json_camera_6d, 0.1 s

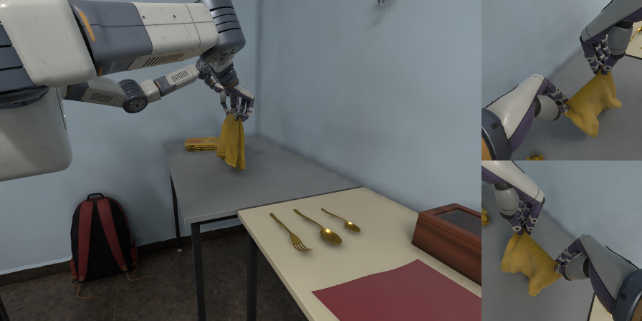R -6 -169 945, -6 89 45, 79 -24 56, 0, tips 16 38 125, 21 54 127, 4 53 126, -13 47 122, -27 49 109. L -45 -203 1056, 5 99 14, -100 5 -1, 0, tips 16 -38 125, 21 -54 127, 3 -52 126, -13 -47 121, -28 -49 109. Camera 1142, 0 -95 -31
{"right": {"position": [-0.006, -0.169, 0.945], "rotation": [-0.606, -0.390, 0.693, 0.793, -0.235, 0.561], "gripper": 0.000, "thumb": [0.016, 0.038, 0.125], "index": [0.021, 0.054, 0.127], "middle": [0.004, 0.053, 0.126], "ring": [-0.013, 0.047, 0.122], "little": [-0.027, 0.049, 0.109]}, "left": {"position": [-0.045, -0.203, 1.056], "rotation": [0.015, 0.139, -0.990, -0.998, 0.054, -0.008], "gripper": 0.000, "thumb": [0.016, -0.038, 0.125], "index": [0.021, -0.054, 0.127], "middle": [0.003, -0.052, 0.126], "ring": [-0.013, -0.047, 0.121], "little": [-0.028, -0.049, 0.109]}}

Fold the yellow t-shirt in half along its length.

{"right": {"position": [-0.006, -0.169, 0.945], "rotation": [-0.606, -0.390, 0.693, 0.794, -0.235, 0.561], "gripper": 0.000, "thumb": [0.019, 0.071, 0.109], "index": [0.019, 0.033, 0.118], "middle": [0.005, 0.044, 0.121], "ring": [-0.013, 0.046, 0.122], "little": [-0.028, 0.049, 0.109]}, "left": {"position": [-0.045, -0.203, 1.056], "rotation": [0.016, 0.139, -0.990, -0.999, 0.054, -0.008], "gripper": 0.000, "thumb": [0.019, -0.070, 0.110], "index": [0.020, -0.033, 0.117], "middle": [0.005, -0.043, 0.121], "ring": [-0.012, -0.048, 0.122], "little": [-0.028, -0.050, 0.109]}}
